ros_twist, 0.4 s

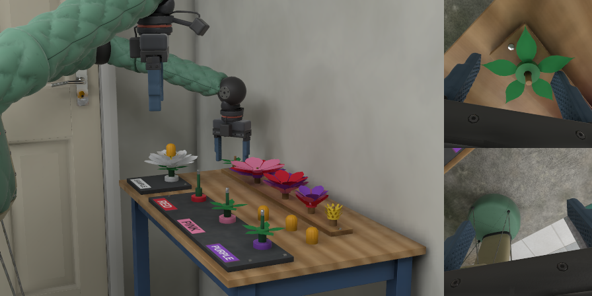R 547 -371 362, 0 0 -100, 0 -100 0, 110. L 732 481 48, 0 0 -100, 83 -56 0, 84. Camera 612 -1721 565, 4 98 -21, 100 -4 -1

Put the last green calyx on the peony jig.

right_twist: {linear: {x: 0.000, y: 0.000, z: 0.000}, angular: {x: 0.00, y: 0.00, z: 0.00}}
right_gripper: {position: 0.110}
left_twist: {linear: {x: -0.001, y: -0.002, z: 0.055}, angular: {x: 0.00, y: 0.00, z: 0.00}}
left_gripper: {position: 0.076}
